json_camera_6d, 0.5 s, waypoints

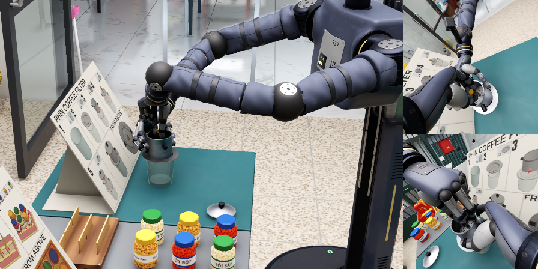R -117 26 1842, 36 78 -51, -91 16 -38, 60, tips 15 10 124, 23 85 126, 7 84 125, -10 43 56, -22 42 51. L -113 -7 1821, -1 91 41, 23 40 -89, 9, tips 17 -34 125, 24 -58 125, 5 -59 126, -10 -41 58, -22 -41 53. Base. Camera 929, 2 -90 -43
{"right": {"position": [-0.117, 0.026, 1.842], "rotation": [0.214, -0.603, -0.768, -0.910, 0.163, -0.381], "gripper": 0.060, "thumb": [0.015, 0.010, 0.124], "index": [0.023, 0.085, 0.126], "middle": [0.007, 0.084, 0.125], "ring": [-0.010, 0.043, 0.056], "little": [-0.022, 0.042, 0.051]}, "left": {"position": [-0.113, -0.007, 1.821], "rotation": [0.973, -0.086, 0.216, 0.232, 0.399, -0.887], "gripper": 0.009, "thumb": [0.017, -0.034, 0.125], "index": [0.024, -0.058, 0.125], "middle": [0.005, -0.059, 0.126], "ring": [-0.010, -0.041, 0.058], "little": [-0.022, -0.041, 0.053]}, "base": [0.000, 0.000, 0.000]}

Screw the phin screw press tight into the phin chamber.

{"right": {"position": [-0.116, 0.025, 1.841], "rotation": [0.215, -0.603, -0.768, -0.910, 0.162, -0.382], "gripper": 0.045, "thumb": [0.018, 0.046, 0.116], "index": [0.022, 0.067, 0.124], "middle": [0.006, 0.065, 0.121], "ring": [-0.010, 0.044, 0.055], "little": [-0.021, 0.041, 0.052]}, "left": {"position": [-0.112, -0.008, 1.821], "rotation": [0.524, -0.340, 0.781, 0.851, 0.217, -0.477], "gripper": 0.024, "thumb": [0.015, -0.027, 0.124], "index": [0.024, -0.066, 0.125], "middle": [0.006, -0.066, 0.125], "ring": [-0.010, -0.040, 0.062], "little": [-0.022, -0.040, 0.056]}, "base": [0.000, 0.000, 0.000]}
